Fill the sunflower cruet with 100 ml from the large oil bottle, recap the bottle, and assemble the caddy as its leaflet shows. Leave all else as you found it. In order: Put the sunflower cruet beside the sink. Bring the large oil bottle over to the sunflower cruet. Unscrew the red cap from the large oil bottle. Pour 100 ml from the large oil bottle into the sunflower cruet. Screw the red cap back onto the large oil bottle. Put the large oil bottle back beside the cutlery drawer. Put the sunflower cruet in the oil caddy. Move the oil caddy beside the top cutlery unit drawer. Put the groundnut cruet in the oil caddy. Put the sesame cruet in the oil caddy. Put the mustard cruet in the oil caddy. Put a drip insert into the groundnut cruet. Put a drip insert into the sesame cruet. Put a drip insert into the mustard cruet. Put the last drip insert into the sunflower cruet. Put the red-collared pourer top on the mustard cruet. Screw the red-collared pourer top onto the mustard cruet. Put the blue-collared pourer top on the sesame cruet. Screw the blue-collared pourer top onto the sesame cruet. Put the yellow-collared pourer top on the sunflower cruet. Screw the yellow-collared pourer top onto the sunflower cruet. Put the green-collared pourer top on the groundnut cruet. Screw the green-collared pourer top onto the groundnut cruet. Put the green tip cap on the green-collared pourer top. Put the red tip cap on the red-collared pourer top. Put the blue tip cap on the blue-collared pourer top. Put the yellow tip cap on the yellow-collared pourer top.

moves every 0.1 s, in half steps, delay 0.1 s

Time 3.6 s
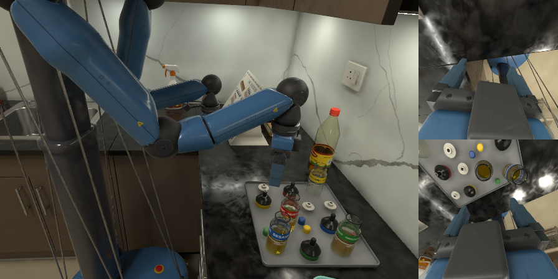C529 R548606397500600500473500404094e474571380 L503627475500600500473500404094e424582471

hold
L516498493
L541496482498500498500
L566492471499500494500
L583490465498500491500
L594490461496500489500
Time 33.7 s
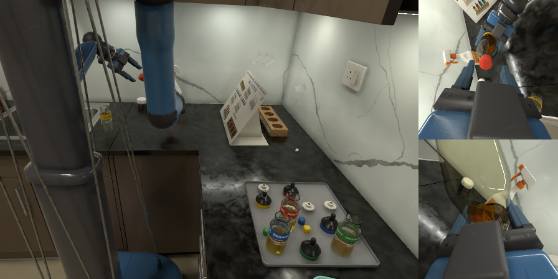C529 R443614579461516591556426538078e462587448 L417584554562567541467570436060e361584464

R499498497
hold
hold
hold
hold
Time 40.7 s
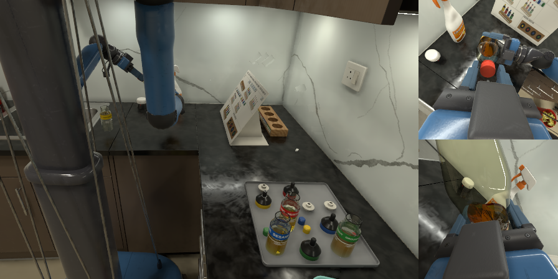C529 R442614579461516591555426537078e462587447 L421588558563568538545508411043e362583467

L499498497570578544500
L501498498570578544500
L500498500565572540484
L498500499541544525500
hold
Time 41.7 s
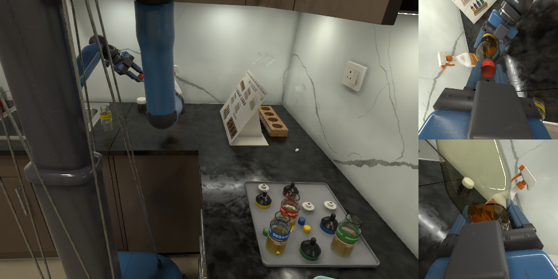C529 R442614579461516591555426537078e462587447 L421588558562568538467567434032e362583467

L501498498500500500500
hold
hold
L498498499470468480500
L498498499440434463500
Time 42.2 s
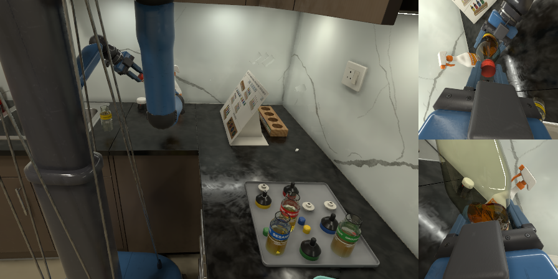C529 R442614579461516591555426537078e462587447 L421588558562568538478562425031e362583467

L499498497430424456500
L499498497430424456500
L499498497429422458500
L498498499429422458500
L498498499429424458500
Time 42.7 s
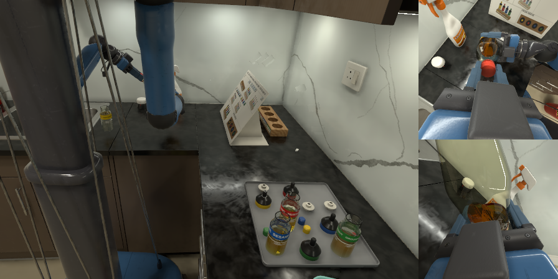C529 R442614579461516590556426538078e462587447 L421587558562568538550503413031e362583467

L498498499429424458500
L498498499429422458500
L499498497429422458500
L499498497429424458500
L499498497429422458500
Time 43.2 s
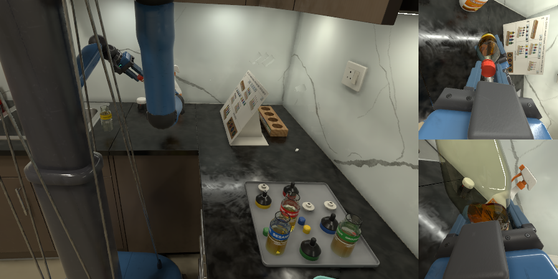C529 R442615579461516590556426538078e462587447 L421587558563568538576436488031e362583467

L498498499429422458500
L498500499428424457500
L496500498428424457500
L499498497435428460500
L497494496461456476500
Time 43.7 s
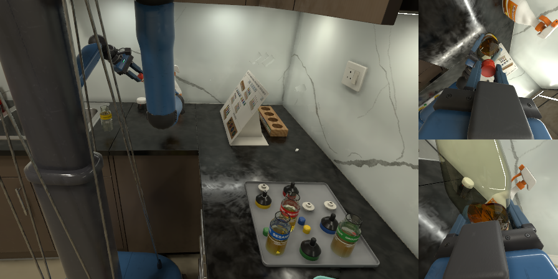C529 R442615579461516591555426537078e462587447 L421587558563568538521438576031e362583467

L494492495487486491500
L488486492
L484482487
L484482487
L487484491
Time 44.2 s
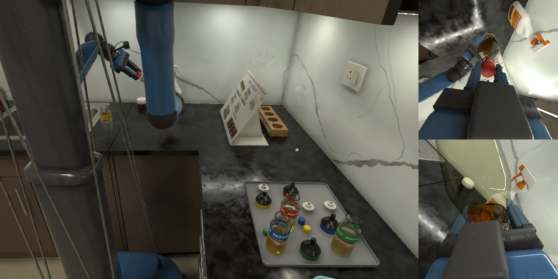C529 R442615579461516591555426537078e462587447 L417584555563568538507447584031e361584466

L492490494
L496494496
L496496498
L496496498
hold
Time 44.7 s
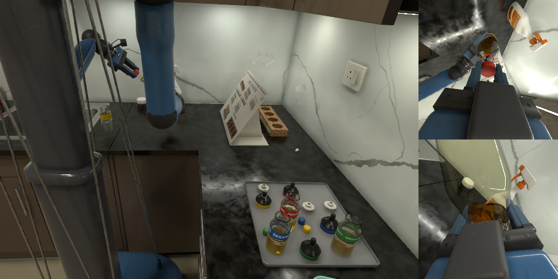C529 R442615579461516591556426537078e462587447 L416582555563568538507447584031e361584466

hold
hold
L479504494507502504500
L453514487516508508500
L433532486532514516500
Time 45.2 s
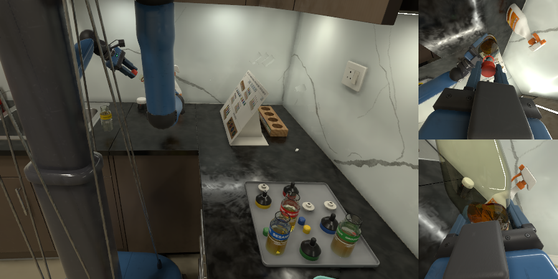C529 R443615579461516591556426537078e462587447 L413583554562568540509444582031e360584465

R497494496 L420548489546520525500
R487484487505508494500 L413554490556526535500
R476476477509516487500 L412556492562528542500
R469486469510520485500 L414556493563526548500
R466500465510520485500 L417554492562526551500
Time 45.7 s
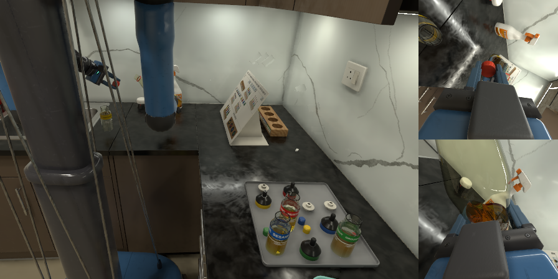C529 R439612575470515594553421530078e462587443 L390597552553561558545421541031e354587444

R469506469510518485500 L428548493551522550500
R476510477507516486500 L437540495543516544500
R479514478505516487500 L441540497541514543500
R479512478505516487500 L437542495541514548500
R477512475505518485500 L430546492541514552500
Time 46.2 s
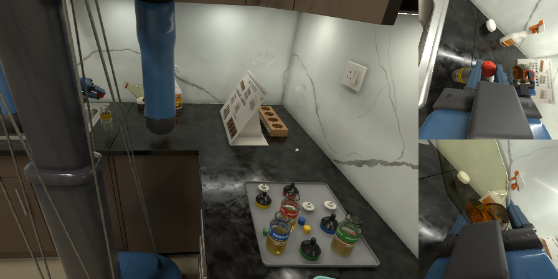C529 R431616567490511599545412514078e463587437 L369611550539550577584446492031e357585425

R473512473505520482500 L433552491538512553500
R471514472505520482500 L439558492535510551500
R471516470505518482500 L451558495528508546500
R468518466503518481500 L468558497521506538500
R471516470503518486500 L483548498514504525500
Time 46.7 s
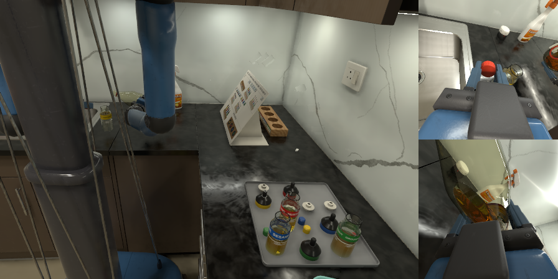C529 R423620559511507599532405503078e462587441 L354627549527539588596492474031e360584422

R478512478503512490500 L492534498507502513500
R485506486501506494500 L498522499504500506500
R491502491500504496500 L500512500502500505500
R496500494 L503506499
hold
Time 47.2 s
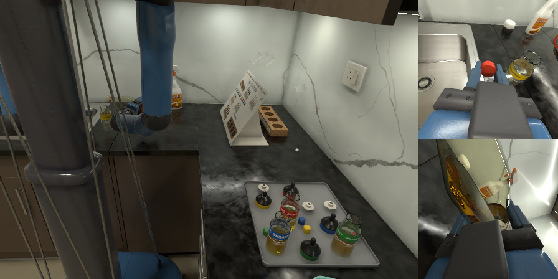C529 R419623555518505598526404500078e459587444 L353633549525538589596500473031e360585424

R498500499
L498500499
hold
hold
hold
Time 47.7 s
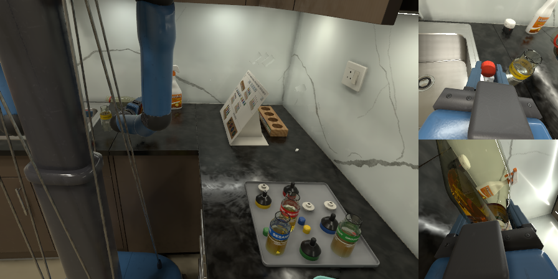C529 R419623555518505598527404500078e459587444 L353633549525538589596500473031e360585424

R500494500501500494500
R498492499500502491500
R498492499500502491500
R498494499500500491500
R498494499500500491500
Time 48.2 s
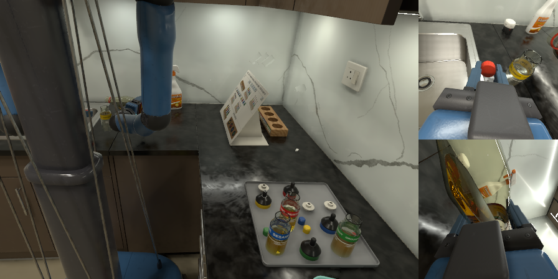C529 R419622555519504598520402500078e458587445 L353633549525538589596500473031e360585424

R499494497499500493500
R500494500501500494500
R500494500502500492500
R498494499500500491500
R498494499500500491500
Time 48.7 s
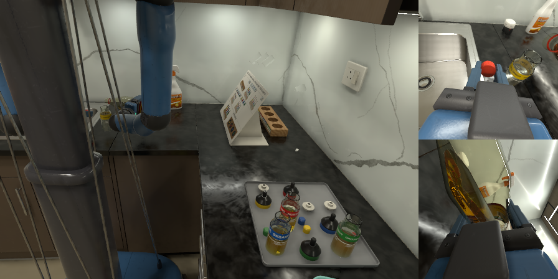C529 R418621555519503598514401500078e458587445 L353633549525538589596500473031e360585424

R498492499500500491500
R498492499499500493500
R499492497501500494500
R501492498
R500492500500500496500
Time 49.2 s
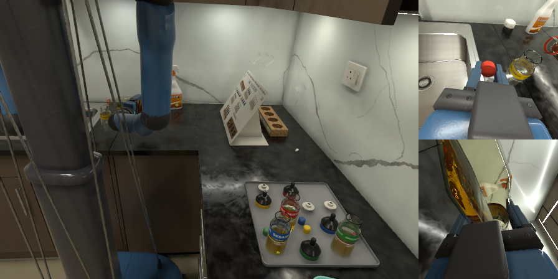C529 R418620555519502598508400500078e458587445 L353633549525538589596500473031e360585424

R500492500500500496500
R500492500500500496500
R500492500500500496500
R499492497502502496500
R499492497502500496500
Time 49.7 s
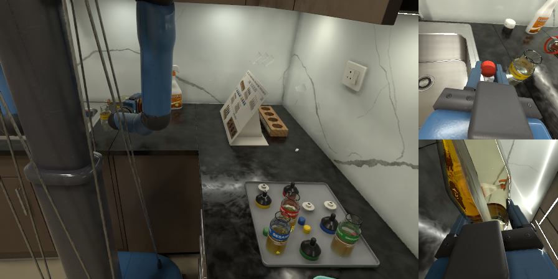C529 R418618555520501598503400500078e458587444 L353633549525538589596500473031e360585424

hold
hold
hold
hold
hold
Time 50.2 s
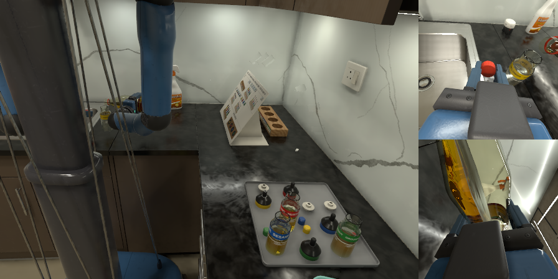C529 R418618555519500598503400500078e458587444 L353633549525538589596500473031e360585424

hold
hold
hold
hold
hold
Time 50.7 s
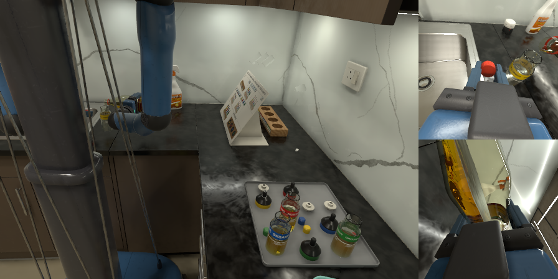C529 R418618555519500598503400500078e458587444 L353633549525538589596500473031e360585424

hold
R500496500
R500496500499500497500
R500496500
R501494498
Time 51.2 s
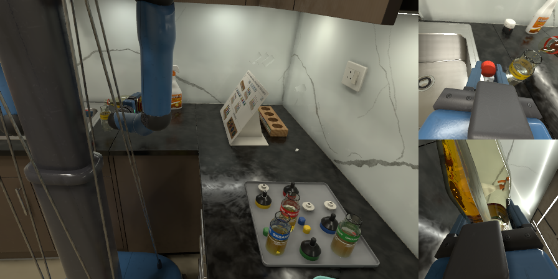C529 R418617555519501598501400500078e458587444 L353633549525538589596500473031e360585424

hold
R500496500501500498500
hold
hold
hold
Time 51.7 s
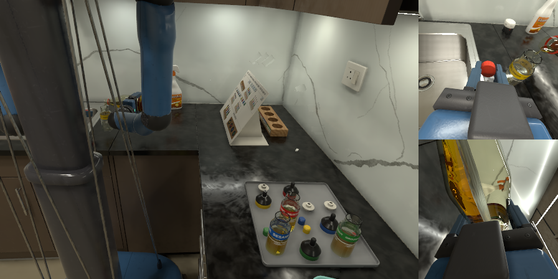C529 R418617555519500598501400500078e459587444 L353633549525538589596500473031e360585424

hold
hold
hold
hold
hold
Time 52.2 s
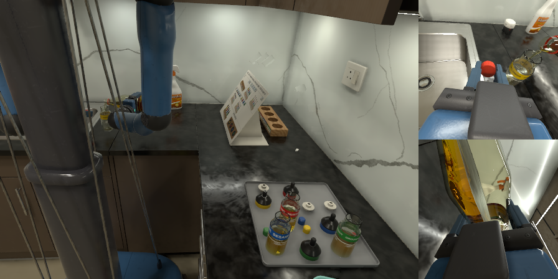C529 R418617555519500598501400500078e459587444 L353633549525538589596500473031e360585424

hold
hold
hold
R499496497501500498500
R499492497
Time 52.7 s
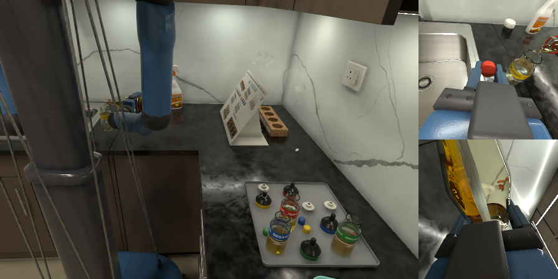C529 R418617555519500598501400500078e459587444 L353633549525538589596500473031e360585424

R500492500500500496500
R500492500
hold
hold
hold
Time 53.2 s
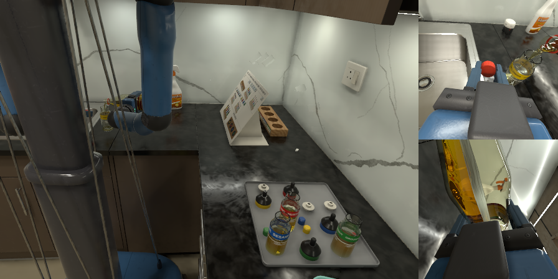C529 R418616555519500598498400500078e459587444 L353633549525538589596500473031e360585424

hold
hold
hold
hold
hold
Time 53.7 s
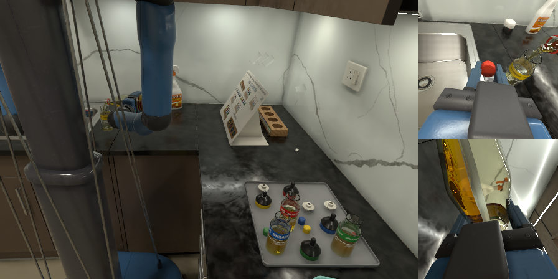C529 R418616555519500598498400500078e459587444 L353633549525538589596500473031e360585424

hold
hold
hold
hold
hold
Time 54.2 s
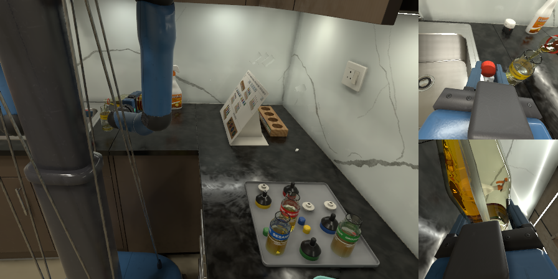C529 R418616555519500598498400500078e459587444 L353633549525538589596500473031e360585424

hold
hold
hold
hold
hold
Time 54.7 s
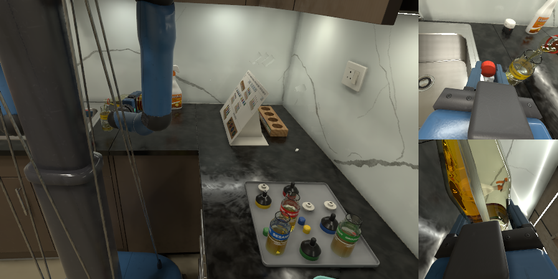C529 R418616555519500598498400500078e459587444 L353633549525538589596500473031e360585424

hold
hold
hold
hold
hold
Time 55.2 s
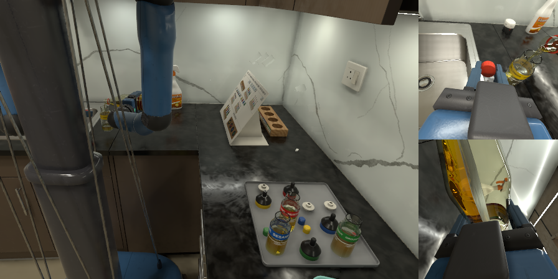C529 R418616555519500598498400500078e459587444 L353633549525538589596500473031e360585424

R500498500501500498500
R500496500
hold
hold
hold
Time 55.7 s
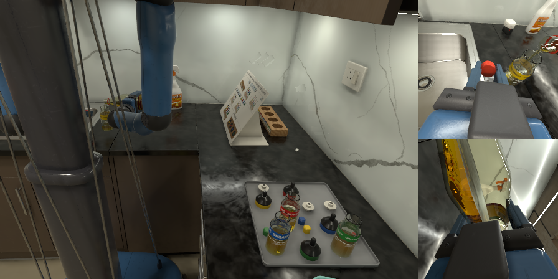C529 R418615555519499598497400500078e459587444 L353633549525538589596500473031e360585424

hold
hold
hold
hold
hold
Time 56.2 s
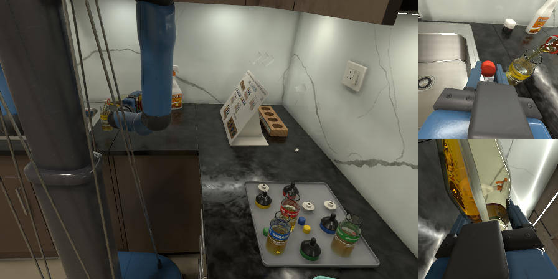C529 R418615555519499598497400500078e459587444 L353633549525538589596500473031e360585424

hold
hold
hold
hold
hold
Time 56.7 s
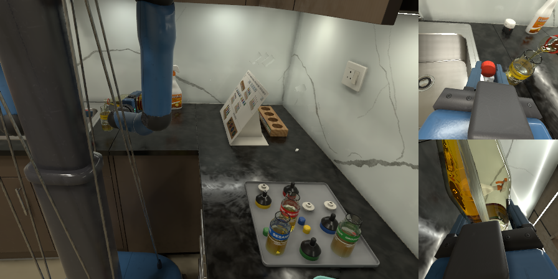C529 R418615555519499598497400500078e459587444 L353633549525538589596500473031e360585424

hold
hold
hold
hold
hold
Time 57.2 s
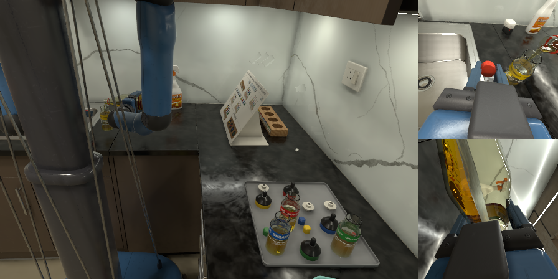C529 R418615555519499598497400500078e459587444 L353633549525538589596500473031e360585424

hold
hold
hold
hold
hold
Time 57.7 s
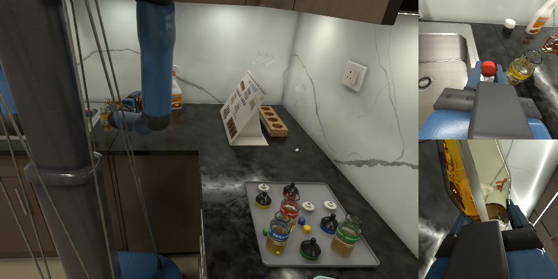C529 R418615555519499598497400500078e459587444 L353633549525538589596500473031e360585424

hold
hold
hold
hold
hold
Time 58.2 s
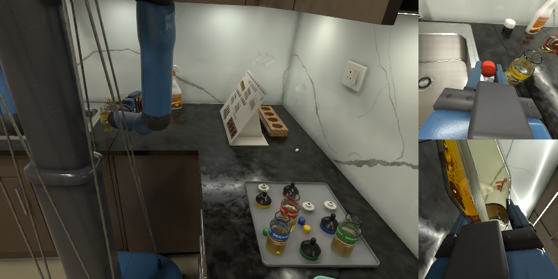C529 R418615555519499598497400500078e459587444 L353633549525538589596500473031e360585424

hold
hold
hold
hold
hold
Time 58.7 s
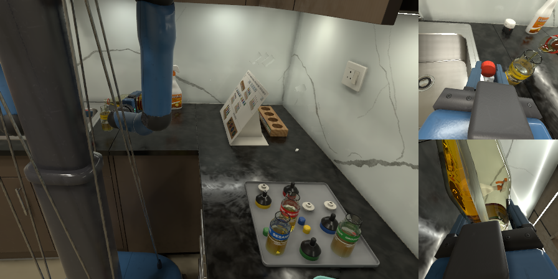C529 R418615555519499598497400500078e459587444 L353633549525538589596500473031e360585424

hold
hold
hold
hold
hold
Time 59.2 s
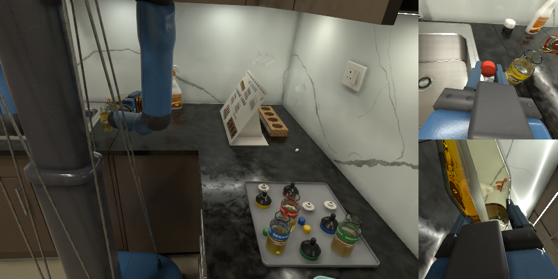C529 R418615555519499598497400500078e459587444 L353633549525538589596500473031e360585424

hold
hold
hold
hold
hold
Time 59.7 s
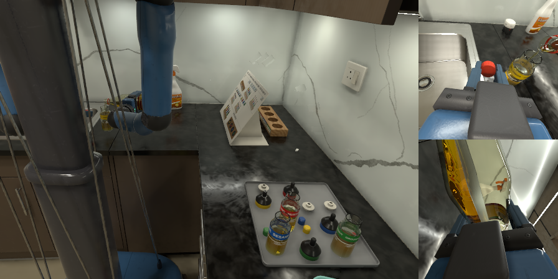C529 R418615555519499598497400500078e459587444 L353633549525538589596500473031e360585424

hold
hold
hold
hold
hold
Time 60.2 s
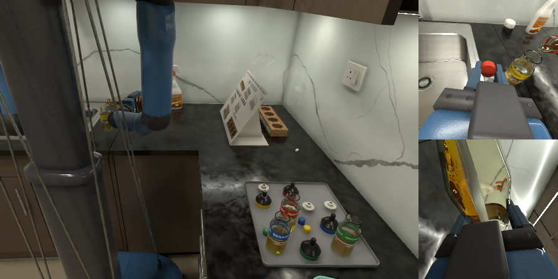C529 R418615555519499598497400500078e459587444 L353633549525538589596500473031e360585424

hold
hold
hold
hold
hold
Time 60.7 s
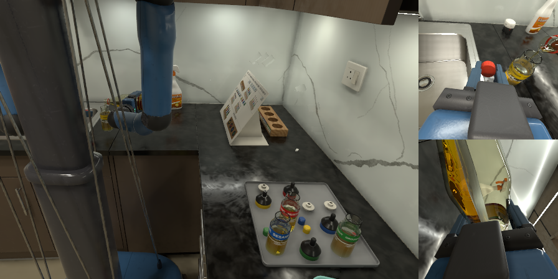C529 R418615555519499598497400500078e459587444 L353633549525538589596500473031e360585424

hold
hold
hold
hold
hold
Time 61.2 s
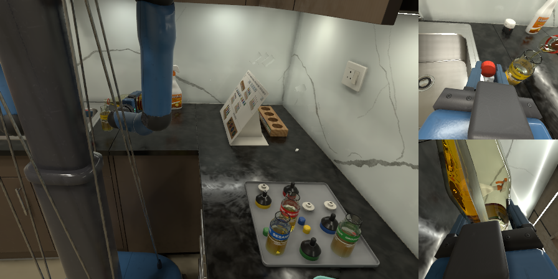C529 R418615555519499598497400500078e459587444 L353633549525538589596500473031e360585424

hold
hold
R499500497
R501506498499500506500
R500514500499500511500
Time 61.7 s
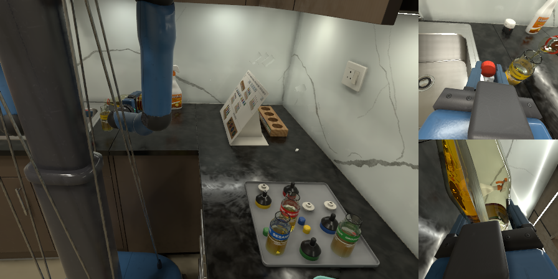C529 R418616554519500598498400500078e459587444 L353633549525538589596500473031e360585424

R500518500499502515500
R500518500500502518500
R501518498501500516500
R501514498501498512500
R500510500498500508500
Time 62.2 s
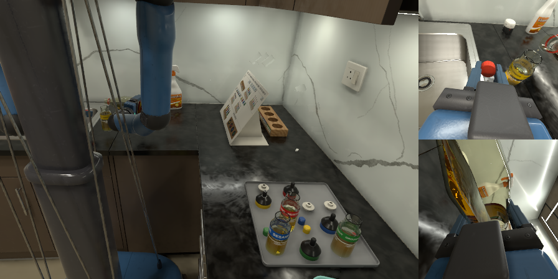C529 R418621555520503598513401500078e458587445 L353633549525538589596500473031e360585424

R500504500500500504500
R498500499
R499500497500500500500
hold
hold
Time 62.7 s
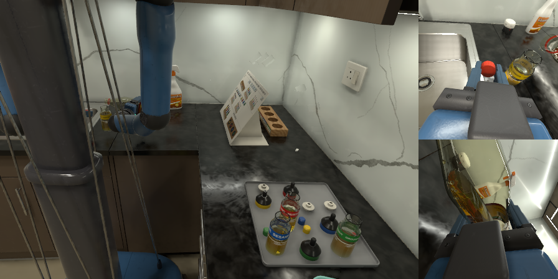C529 R418622555519504598517401500078e457587445 L353633549525538589596500473031e360585424

hold
hold
hold
hold
hold
